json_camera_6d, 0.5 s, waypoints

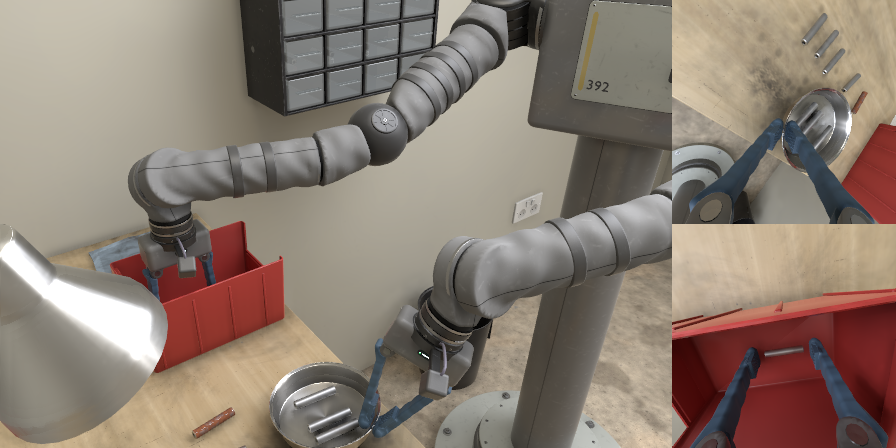R -245 152 947, 0 86 51, -82 29 -48, 78. L 51 256 747, -43 79 43, -85 -52 12, 4. Camera 641, -1 -86 -51
{"right": {"position": [-0.245, 0.152, 0.947], "rotation": [0.566, 0.421, -0.709, -0.824, 0.292, -0.485], "gripper": 0.078}, "left": {"position": [0.051, 0.256, 0.747], "rotation": [-0.318, 0.315, -0.894, -0.846, -0.521, 0.117], "gripper": 0.004}}

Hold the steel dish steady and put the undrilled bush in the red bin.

{"right": {"position": [-0.246, 0.056, 0.890], "rotation": [0.566, 0.421, -0.709, -0.825, 0.292, -0.484], "gripper": 0.078}, "left": {"position": [0.053, 0.251, 0.744], "rotation": [-0.316, 0.316, -0.895, -0.845, -0.523, 0.114], "gripper": 0.028}}
